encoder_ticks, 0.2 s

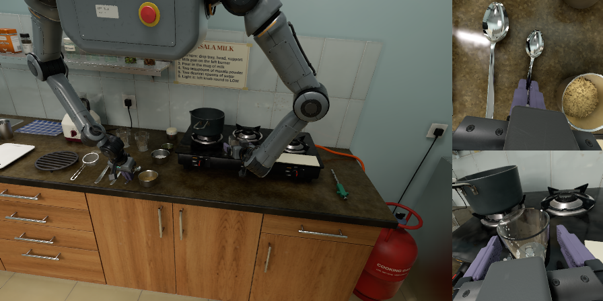R joints 1 46 -80 77 58 13 53, 355 -257 152, 91 37 -21, 38 -93 0, 94. L joints 32 37 -127 90 25 -50 95, 216 198 17, 41 -4 -91, -10 -99 0, 7. Torso joints 712. Base. Camera -712 -287 693, 88 6 -47, 10 -99 6
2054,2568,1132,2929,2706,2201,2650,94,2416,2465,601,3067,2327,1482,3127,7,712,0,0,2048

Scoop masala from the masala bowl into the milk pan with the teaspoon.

2030,2603,1119,2971,2737,2202,2642,94,2414,2463,602,3063,2328,1483,3128,0,712,0,0,2048
